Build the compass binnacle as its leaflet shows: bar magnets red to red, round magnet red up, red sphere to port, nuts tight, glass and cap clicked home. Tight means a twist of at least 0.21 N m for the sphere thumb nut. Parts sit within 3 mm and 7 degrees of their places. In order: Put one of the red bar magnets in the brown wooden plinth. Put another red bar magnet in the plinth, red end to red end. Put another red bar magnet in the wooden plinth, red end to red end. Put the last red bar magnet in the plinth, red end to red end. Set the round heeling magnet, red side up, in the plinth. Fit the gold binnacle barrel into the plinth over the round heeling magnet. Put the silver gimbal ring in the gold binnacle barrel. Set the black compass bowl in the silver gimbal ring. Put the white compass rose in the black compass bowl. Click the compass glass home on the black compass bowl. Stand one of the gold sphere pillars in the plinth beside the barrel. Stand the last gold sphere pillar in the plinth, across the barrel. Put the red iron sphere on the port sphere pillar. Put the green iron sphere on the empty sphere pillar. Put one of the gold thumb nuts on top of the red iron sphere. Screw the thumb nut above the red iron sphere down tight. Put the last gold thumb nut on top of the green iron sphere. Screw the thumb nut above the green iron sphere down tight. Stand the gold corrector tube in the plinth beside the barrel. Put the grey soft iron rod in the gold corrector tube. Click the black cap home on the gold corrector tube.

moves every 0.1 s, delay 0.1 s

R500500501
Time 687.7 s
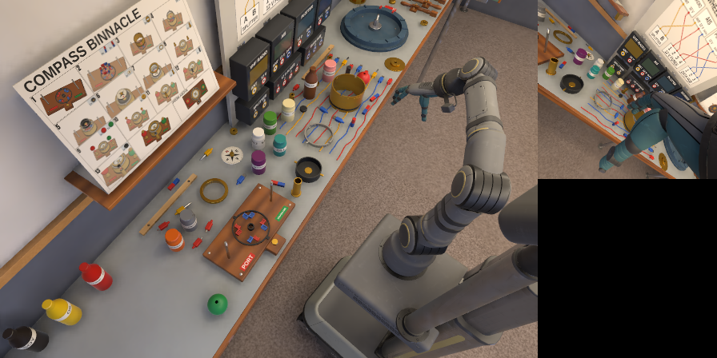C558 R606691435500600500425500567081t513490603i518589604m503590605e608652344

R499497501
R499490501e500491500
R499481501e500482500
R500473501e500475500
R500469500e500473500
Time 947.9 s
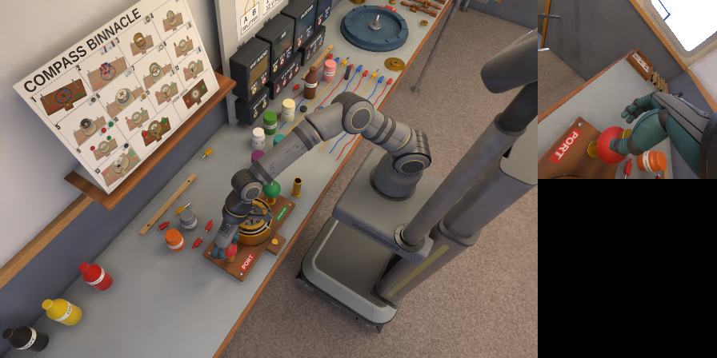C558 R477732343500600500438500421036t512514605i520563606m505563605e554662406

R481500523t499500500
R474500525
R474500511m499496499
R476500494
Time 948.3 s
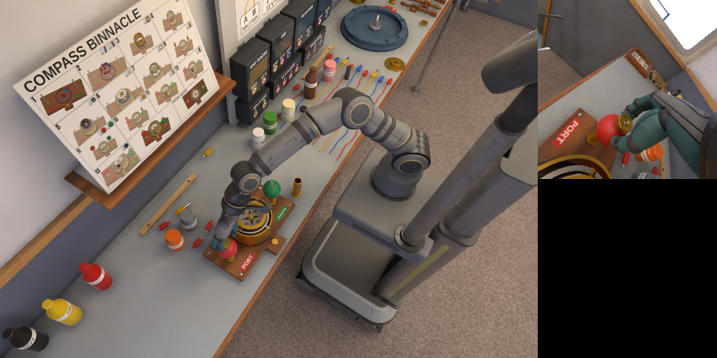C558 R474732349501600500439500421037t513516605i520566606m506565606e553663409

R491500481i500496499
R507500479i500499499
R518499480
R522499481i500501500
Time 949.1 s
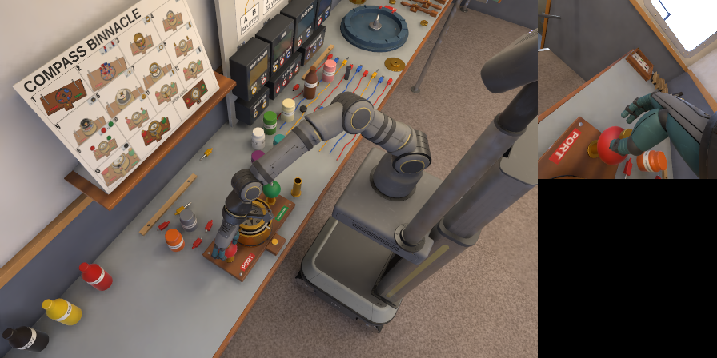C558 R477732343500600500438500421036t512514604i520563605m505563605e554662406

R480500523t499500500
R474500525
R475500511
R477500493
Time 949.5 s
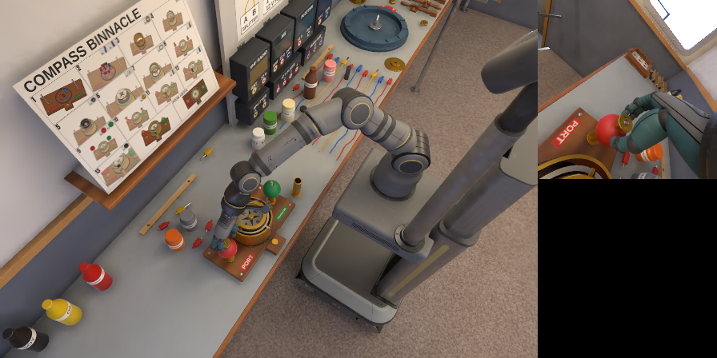C558 R474732349501600500439500421037t513516604i521566605m505564605e553663409

R491500481i499496500
R507500479i500499500
R518499481
R522499481
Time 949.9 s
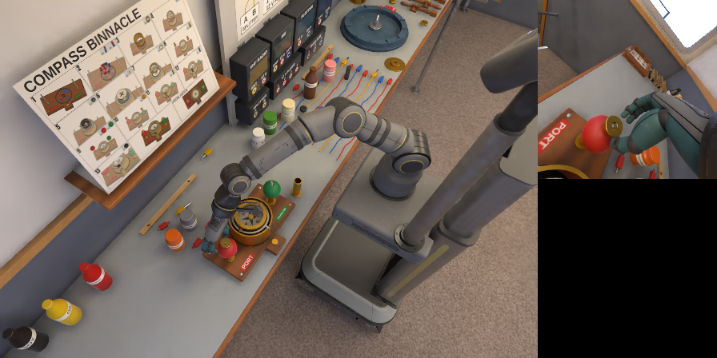C558 R469732346501600500438501421035t512515604i520563605m505563605e550667405

R526499491t505503500
R527499506t506506500
R513499519t504506500
R495499523t501502500
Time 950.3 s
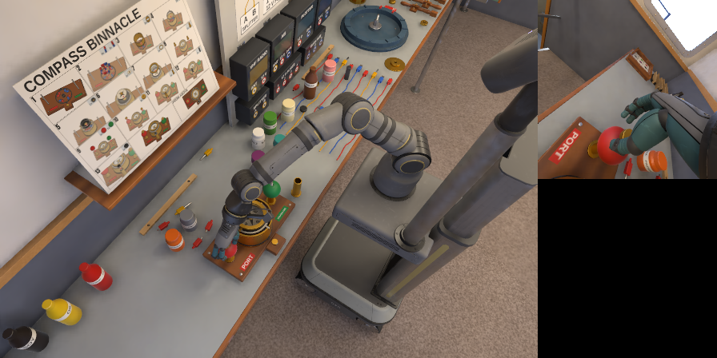C558 R477732343500600500438500421036t513514604i520563605m505563605e554662405

R481499524t499500500
R474500525
R474500511
R476500493
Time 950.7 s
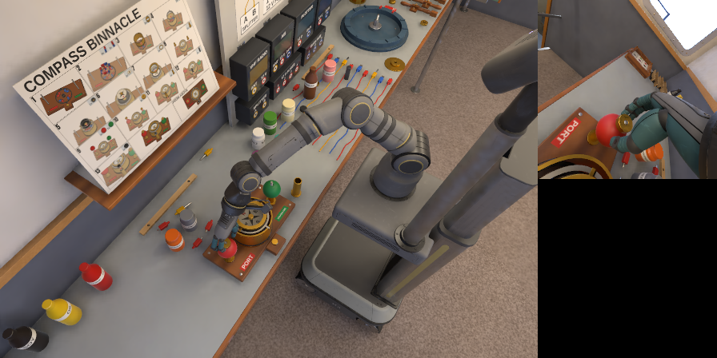C558 R474732349501600500439500421037t513516604i521566605m506564605e553663409

R491500481
R507500480
R515499492
R516499501
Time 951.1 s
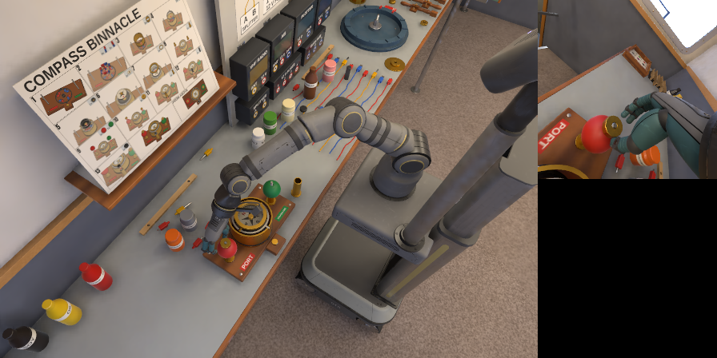C558 R469732346501600500438501421035t512515604i520563605m505563605e550667405

R512499504t504501500
Rt504502500
hold
Rt500501500
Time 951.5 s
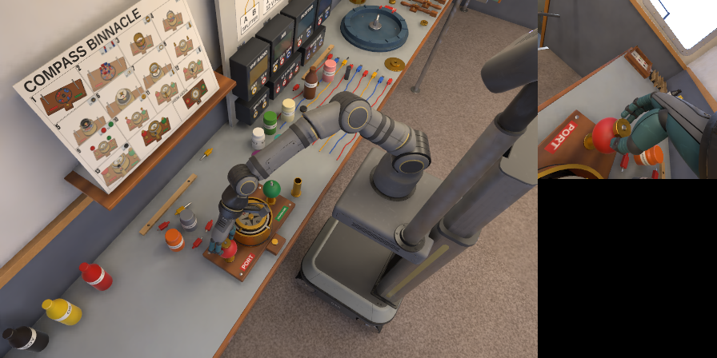C558 R473732346500600500438500421035t513515604i520563605m505563605e552664407

hold
Rt499500500
hold
R500498501
R500497501
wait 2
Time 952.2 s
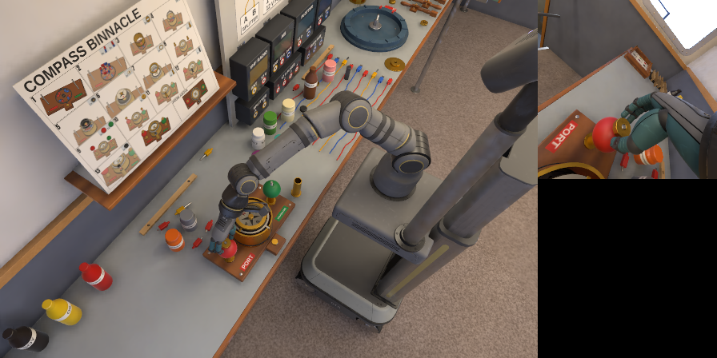C558 R473732346500600500438500421034t512516604i520563605m505563605e553663407

hold
Rt500502500i500498500m500498500
Rt500505500i500495500m500495500
hold
Rt500504500i500495500m500495500
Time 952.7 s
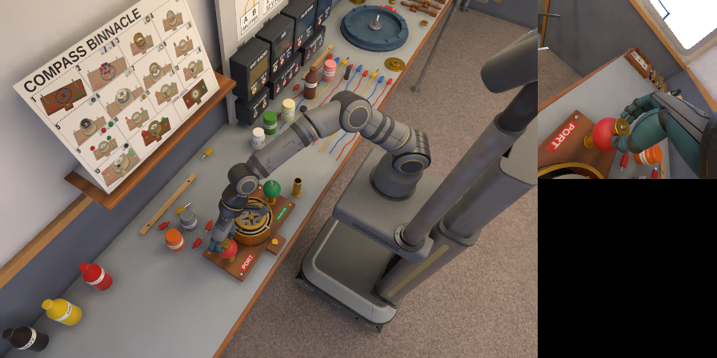C558 R473731346500600500438500421029t513519604i520560605m505560605e553663407

Rt500499500i500495500m500495500
Ri500495500m500495500
Rt500504499i500499499m500499499
Rt501515496i499495498m500495497
Rt502524493i498490497m500491496
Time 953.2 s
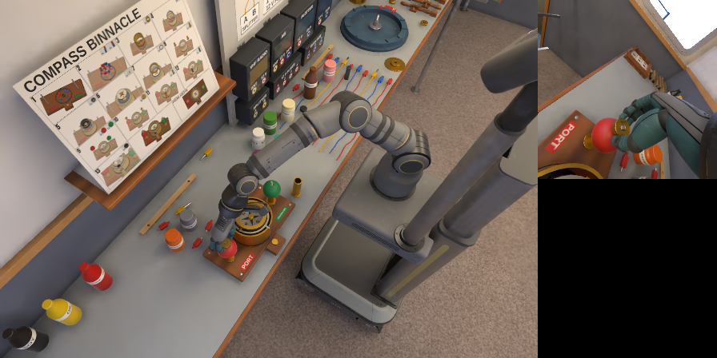C558 R473731346500600500438500421025t512519604i520556605m505556606e553663407

Rt503525492i498488497m499489496
Ri498487496
R501499500500507501500m500489496
R501499500500514501500t502524492
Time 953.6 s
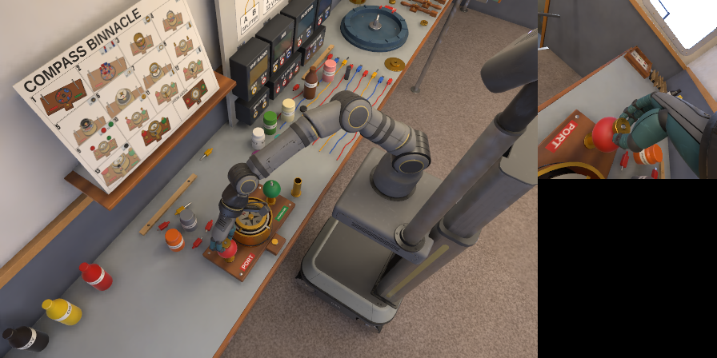C558 R473732347500600500438500422021t513522604i520556605m504555605e553663407

R501499500500521500500m500490496
R501499500500523500500
R500499501499525500500
R500499501500525500500t506524492
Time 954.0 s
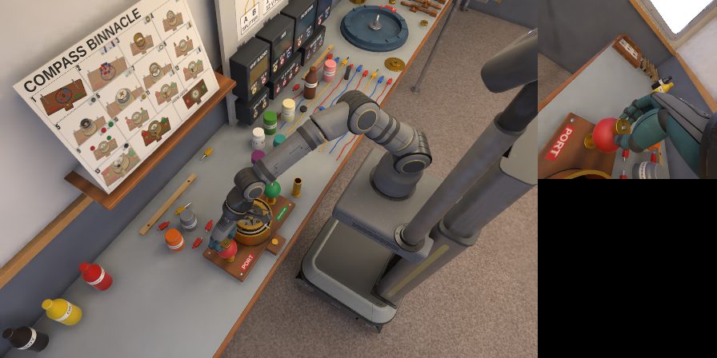C558 R474732346500600500423501437020t509522604i520555605m505555605e556660403

R500499501500525500500
R500499501500525500500
R500499501500525501500
R500499501500525501500t508524491
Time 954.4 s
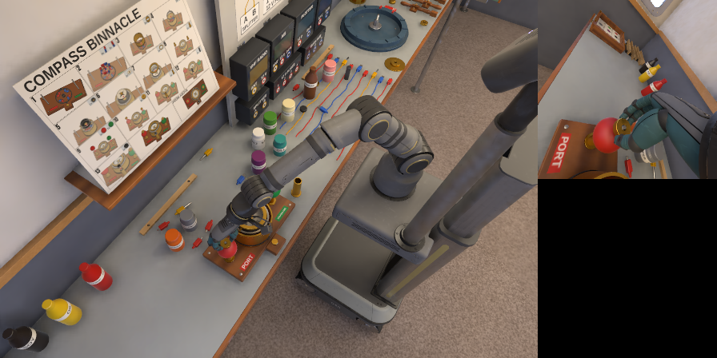C558 R474732346501600500408501460020t509522604i520555605m505555605e561656394

R500499501500526501500
R500499501500526500500
R500499501500526500500
R500499501500525500500
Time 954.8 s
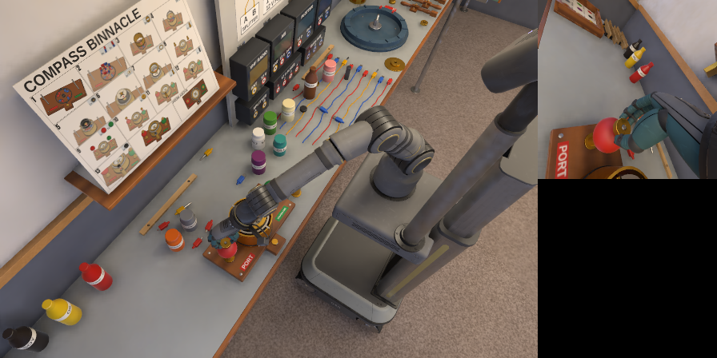C558 R474732346501600500401500487020t510522604i520555605m505555605e565656386

R500499501500525501500
R500498501500525501500
R500498501500521501500t510524491m500489495
R500498501500516501500e499507490
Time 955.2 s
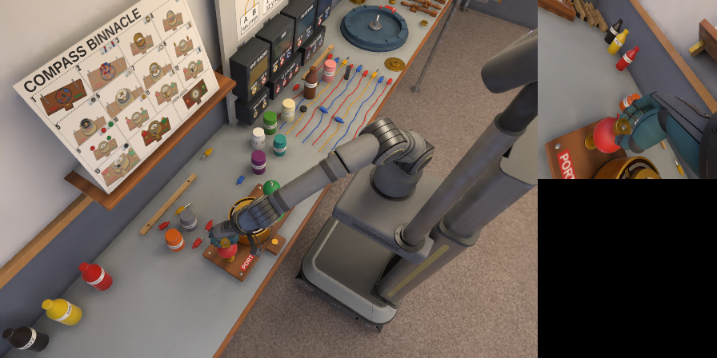C558 R474732346500600499401500514020t508522604i520555605m505555605e567658379

R500498501500512500500
R500498501500510500500
R500499501500509500500
R500499501500509500500t512524491m499488495
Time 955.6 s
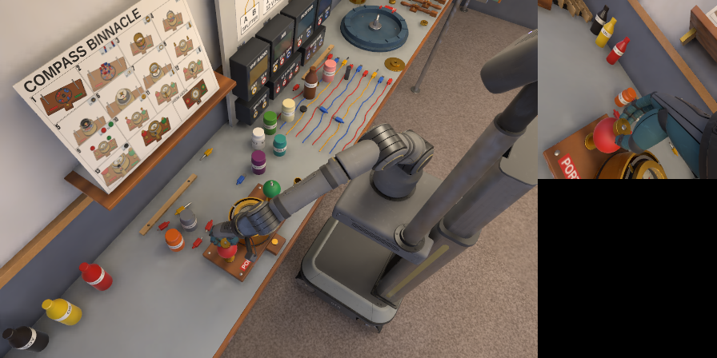C558 R474732346500600499404500528020t508523604i520555605m506556605e567659376

R500499501500509500500
R500499500500509500500
R500499500500509500500t514524491
R500499500500509500500
